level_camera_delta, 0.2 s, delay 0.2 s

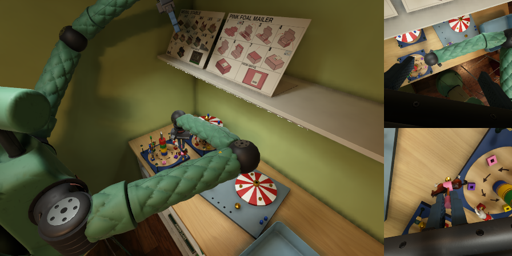R -92 789 924, 1 100 1, -99 1 17, 11. L -67 135 921, 33 94 -12, 6 -15 -99, 110. Base. Camera 968, -2 58 82, 100 4 0

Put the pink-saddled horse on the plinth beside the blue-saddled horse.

R398494508499476500489 L500500501500500500500 B500500500
